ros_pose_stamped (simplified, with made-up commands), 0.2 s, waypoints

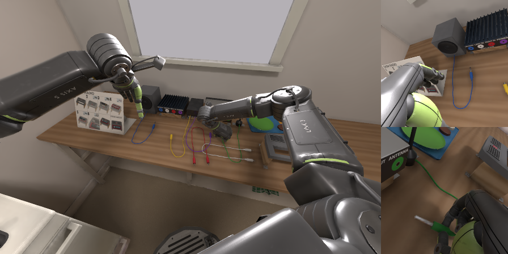R 482 -366 727, 14 -8 -99, -43 -90 1, 1, tips 18 34 106, 19 54 108, 6 45 63, -10 41 57, -22 42 51. L 540 5 990, 0 0 -100, -100 0 0, 96, tips 15 12 123, 21 -106 124, 4 -106 125, -13 -107 122, -28 -104 102. Base. Head -21 43. Camera 100 -31 1263, 68 -26 -69, -36 -93 0
right_pose: {position: {x: 0.4822, y: -0.3661, z: 0.7269}, orientation: {x: 0.972, y: -0.222, z: 0.076, w: 0.024}}
right_gripper: {position: 0.0005}
right_thumb: {thumb_x: 0.0178, thumb_y: 0.0339, thumb_z: 0.1065}
right_index: {index_x: 0.0188, index_y: 0.0543, index_z: 0.1085}
right_middle: {middle_x: 0.0063, middle_y: 0.0445, middle_z: 0.0631}
right_ring: {ring_x: -0.0097, ring_y: 0.0415, ring_z: 0.0565}
right_little: {little_x: -0.0219, little_y: 0.0419, little_z: 0.0509}
left_pose: {position: {x: 0.5403, y: 0.0046, z: 0.9896}, orientation: {x: 0.707, y: -0.707, z: -0.002, w: 0.000}}
left_gripper: {position: 0.0960}
left_thumb: {thumb_x: 0.0150, thumb_y: 0.0120, thumb_z: 0.1231}
left_index: {index_x: 0.0211, index_y: -0.1056, index_z: 0.1242}
left_middle: {middle_x: 0.0039, middle_y: -0.1062, middle_z: 0.1253}
left_ring: {ring_x: -0.0126, ring_y: -0.1069, ring_z: 0.1215}
left_little: {little_x: -0.0282, little_y: -0.1044, little_z: 0.1022}
base: {forward: 0.0000, left: 0.0000, turn_left: 0.000}
head: {pan: -0.367, tilt: 0.757}

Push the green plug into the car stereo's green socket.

right_pose: {position: {x: 0.4923, y: -0.3974, z: 0.7548}, orientation: {x: 0.943, y: -0.313, z: 0.113, w: 0.023}}
right_gripper: {position: 0.0000}
right_thumb: {thumb_x: 0.0203, thumb_y: 0.0523, thumb_z: 0.0942}
right_index: {index_x: 0.0240, index_y: 0.0321, index_z: 0.0912}
right_middle: {middle_x: 0.0063, middle_y: 0.0446, middle_z: 0.0630}
right_ring: {ring_x: -0.0107, ring_y: 0.0424, ring_z: 0.0556}
right_little: {little_x: -0.0216, little_y: 0.0420, little_z: 0.0507}
left_pose: {position: {x: 0.5401, y: 0.0049, z: 0.9896}, orientation: {x: 0.707, y: -0.707, z: -0.001, w: 0.000}}
